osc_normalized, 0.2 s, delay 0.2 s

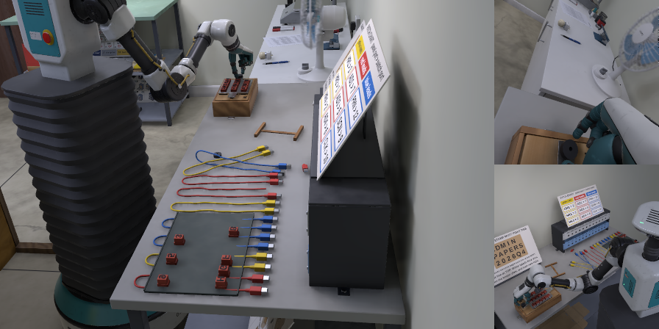R 524 -312 931, 1 -1 -100, 100 0 1, 19, tips 15 23 124, 15 70 125, 6 44 72, -10 40 63, -22 40 57. Base. Camera -1095 -1350 1570, 74 47 -48, 51 -86 -7

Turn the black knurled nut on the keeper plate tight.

[0.000, 0.000, 0.000, -0.001, 0.000, 0.585, 0.62, 0.000, 0.000, 0.000, 0.000, 0.000, 0.000, 0.000, 0.000, 0.000, 0.000, 0.000, 0.000, -0.002, 0.000, 0.010, 0.000, 0.000, 0.000]
